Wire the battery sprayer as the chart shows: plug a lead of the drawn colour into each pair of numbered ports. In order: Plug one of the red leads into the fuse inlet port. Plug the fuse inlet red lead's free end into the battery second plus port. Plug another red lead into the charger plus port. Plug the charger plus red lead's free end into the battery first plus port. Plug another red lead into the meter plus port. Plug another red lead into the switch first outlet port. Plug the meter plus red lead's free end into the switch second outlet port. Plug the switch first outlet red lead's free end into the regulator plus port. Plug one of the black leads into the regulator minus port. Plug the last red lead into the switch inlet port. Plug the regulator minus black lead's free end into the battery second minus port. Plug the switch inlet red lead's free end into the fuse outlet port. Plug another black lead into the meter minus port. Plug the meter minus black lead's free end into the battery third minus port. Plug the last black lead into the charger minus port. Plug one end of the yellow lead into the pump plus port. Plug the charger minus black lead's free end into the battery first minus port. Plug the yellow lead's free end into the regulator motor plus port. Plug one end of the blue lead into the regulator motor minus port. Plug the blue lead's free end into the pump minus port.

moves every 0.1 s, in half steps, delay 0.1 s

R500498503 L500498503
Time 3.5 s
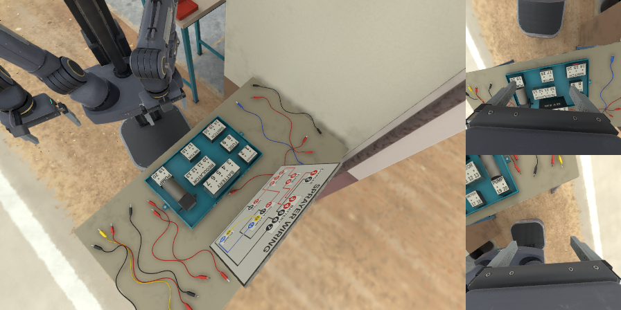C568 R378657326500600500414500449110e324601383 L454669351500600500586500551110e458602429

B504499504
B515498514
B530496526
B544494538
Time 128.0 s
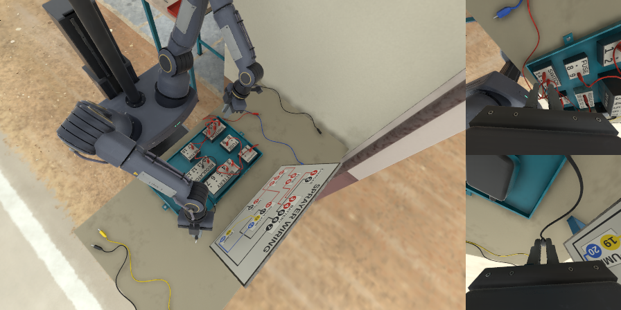C568 R480713259496594467599501490010e421619308 L504705378470595491527500404017e484603434

R515450551536504495500 L530490533510504465500
R518456556536504495500 L532504540510504465500
R520460560538504494500 L533510541510504465500
R518462561538504494500 L533512541510504465500
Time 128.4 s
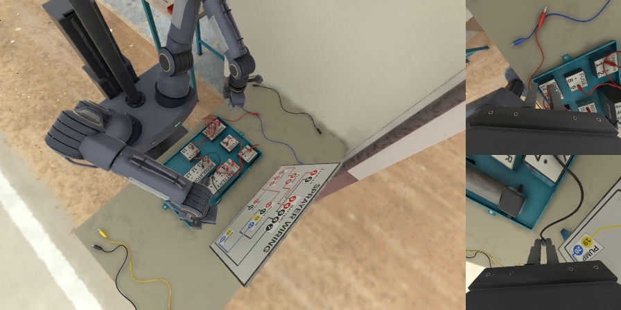C568 R484703270499600494599500487010e417619305 L511704386495600499524500403026e477601440

R517462559536504495500 L531512542510504465500
R518462561536504495500 L531512542509504463500
R518464561536504495500 L532512540509504463500
R518464561536504494500 L532512540507502464500
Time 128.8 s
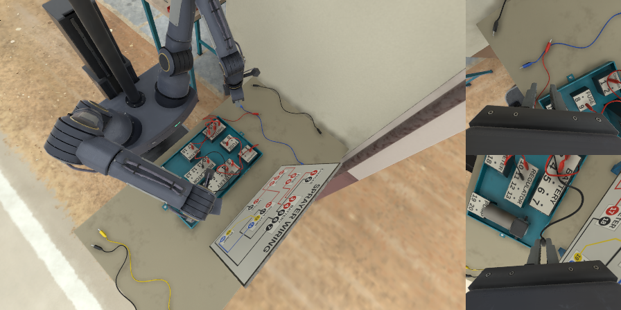C568 R488695283503598520599501485010e417621302 L518707394521598505522500402026e473601444

R520464560536504494500 L532512540507502464500
R518462561537504493500 L531512542507504464500
R517460559537504493500 L531512542509504463500
R517464559537504493500 L531512542509504463500
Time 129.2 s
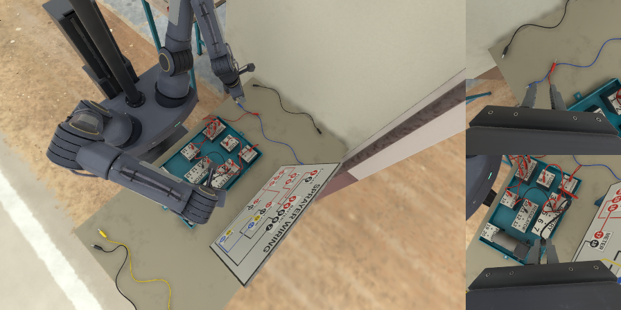C568 R493687296508589545598500482010e417623300 L525710403546588509520500402026e472601445

R517474559537504493500 L532512540507504464500
R514502545537504493500 L529512534505504468500
R506536527536504494500 L524508530502502476500
R500562509533504493500 L516504521503502485500
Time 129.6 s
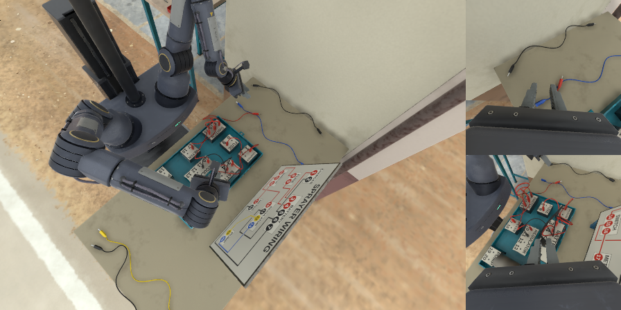C568 R496687305513573567598501479010e417628295 L531713410564576511517500401026e477601441

R498568501526502492500 L508500509
R498558501518502495500
R498548501
R498530501
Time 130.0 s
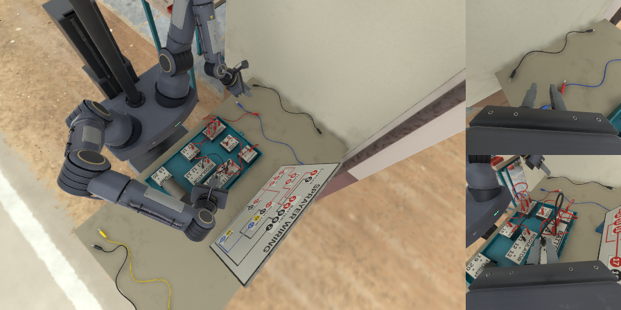C568 R496700305517563576597500478010e417637288 L532713411566574511517500401026e478602440

R498514501
hold
hold
L498500501
hold
